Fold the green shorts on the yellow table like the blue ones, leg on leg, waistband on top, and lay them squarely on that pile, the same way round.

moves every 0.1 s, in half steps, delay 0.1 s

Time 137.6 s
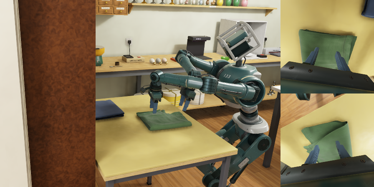C519 R571665679476597507528514405055e573600749 L527665667496599513473486595055e594610622

L501500502 B505504539
B503502523
hold
hold
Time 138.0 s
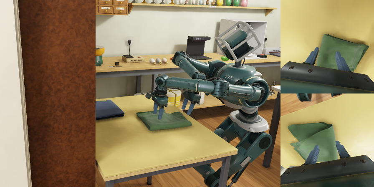C519 R575665666475597504539514409055e568600736 L532665649494599513461486591055e604610613

hold
hold
R498506496 L499504498
R498512495 L497510497
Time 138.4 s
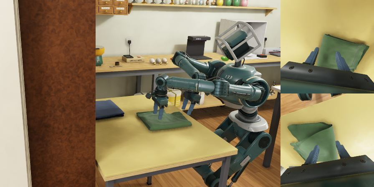C519 R574665667475597504539514409055e568600736 L532665649494599512461487591055e604610613

R496520491 L496518495
R494524487502498499500 L495524493502498499500
R494530485503498501500 L495526493
R493530488 L495528493503498501500
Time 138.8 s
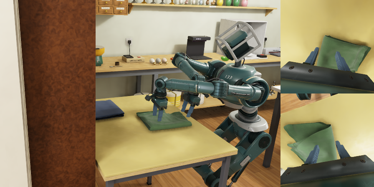C519 R574669665476597504539514409055e568603734 L531669648494599513461486591055e604611613

R497530493 L497528497
R498528496 L497528499
R499528498500498500500 L500526500
R499526498 L500524500
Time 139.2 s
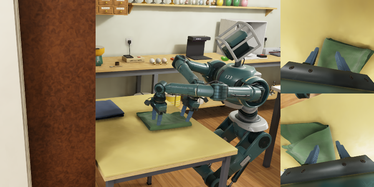C519 R573675663475597505540515409055e568606732 L530675647494599514460485590055e603615612

R500524500 L499524498
R500522500 L500524500
R500522500 L500522500
R500518500 L500518500
